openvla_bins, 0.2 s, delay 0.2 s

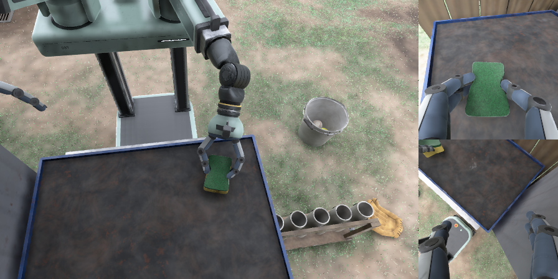R -421 -28 563, 28 72 64, -60 65 -47, 126, tips 0 -75 146, 12 74 147, -12 74 147. L 24 81 714, -16 97 20, -98 -17 6, 46, tips 0 31 146, 12 -31 146, -12 -33 147. Camera 706, 4 -51 -86

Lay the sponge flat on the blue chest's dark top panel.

128 128 128 128 128 128 255 128 128 128 128 128 128 128 128 128 131 129 134 128 128 128 63 128 128 128 128 128 128 128 128 128
